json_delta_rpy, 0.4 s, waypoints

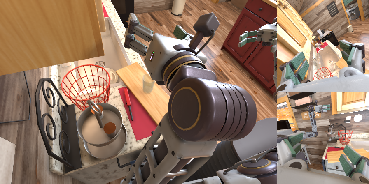R 462 -57 371, -28 96 -7, 89 23 -41, 112. L 405 446 546, 98 -12 -16, -16 -94 -29, 100. Camera 123 589 742, 55 -22 -81, -33 -94 4

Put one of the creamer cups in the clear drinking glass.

{"right": {"rotation": {"roll": 0.1, "pitch": -0.1, "yaw": 0.0}}, "left": {"position": {"x": -72.3, "y": 29.8, "z": -58.4}, "rotation": {"roll": -3.7, "pitch": 14.3, "yaw": 15.1}, "grip": 0.78}}
